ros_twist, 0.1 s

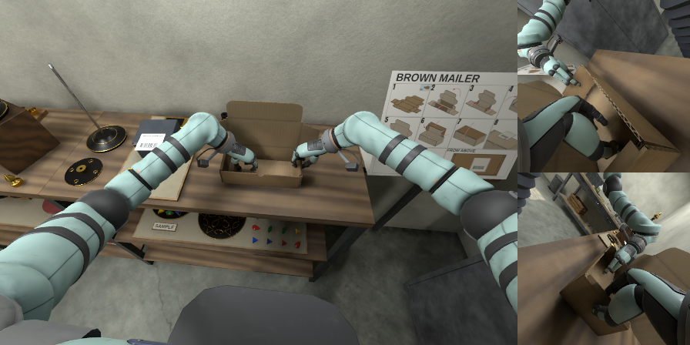R 523 -69 50, 10 13 -99, -1 99 13, 0, tips 13 31 103, 13 50 104, 5 37 54. L 523 97 14, 15 0 -99, 0 100 0, 16, tips 11 -19 103, 13 -59 104, 6 -36 61. Base. Head 6 50. Camera 99 7 577, 59 7 -80, 10 -99 -1

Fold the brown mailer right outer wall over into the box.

right_twist: {linear: {x: 0.003, y: -0.005, z: 0.003}, angular: {x: 0.23, y: 0.04, z: 0.04}}
right_gripper: {position: 0.000}
right_thumb: {thumb_x: 0.000, thumb_y: 0.000, thumb_z: 0.000}
right_index: {index_x: -0.001, index_y: -0.013, index_z: -0.010}
right_middle: {middle_x: 0.000, middle_y: 0.010, middle_z: -0.008}
left_twist: {linear: {x: 0.000, y: 0.000, z: 0.000}, angular: {x: 0.00, y: 0.00, z: 0.00}}
left_gripper: {position: 0.027}
left_thumb: {thumb_x: 0.000, thumb_y: 0.000, thumb_z: 0.000}
left_index: {index_x: 0.000, index_y: 0.000, index_z: 0.000}
left_middle: {middle_x: 0.000, middle_y: 0.000, middle_z: 0.000}
cmd_vel: {linear: {x: 0.000, y: 0.000}, angular: {z: 0.00}}
head: {pan: 0.00, tilt: 0.00}
